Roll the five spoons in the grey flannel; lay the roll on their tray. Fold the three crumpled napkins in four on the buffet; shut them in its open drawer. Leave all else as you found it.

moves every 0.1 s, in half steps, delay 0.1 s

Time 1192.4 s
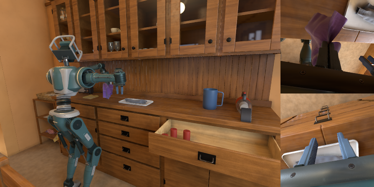C511 R447567613499600500414499551043e460520539 L408552662528595484582468453002e324514696

L487512522487500478500e444540526
L478512527490500484500e444530521
L474514529
L470512532
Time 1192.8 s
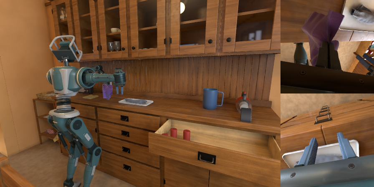C511 R447567613499600500414500551043e459520539 L405554667540589477577454456002e314520701

L465514534
L461518537
L463518537
L466518537
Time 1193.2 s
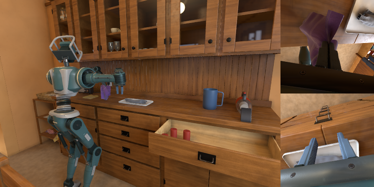C511 R447567613499600500414500551043e459521539 L397558675539589477577454455002e305523703

L466520537
L466522537
L468522537
L469524536501500503500e466508501
